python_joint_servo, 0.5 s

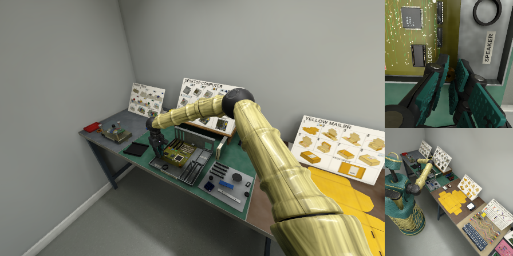R joints 102 8 55 76 -68 -62 -157, 835 83 53, 0 0 -100, -59 81 0, 12. Torso joints 721. Base. Head -10 35. Camera 135 -16 727, 81 -14 -57, -17 -98 0
arm.servo_j([1.783, 0.141, 0.958, 1.328, -1.190, -1.080, -2.743])
arm.gripper.move(0.012)
torso.move(0.721)
base.move(0.000, 0.000, 0.000)
head.move(-0.174, 0.612)

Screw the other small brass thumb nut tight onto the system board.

arm.servo_j([1.781, 0.143, 0.955, 1.329, -1.190, -1.077, -2.744])
arm.gripper.move(0.003)
head.move(-0.172, 0.611)
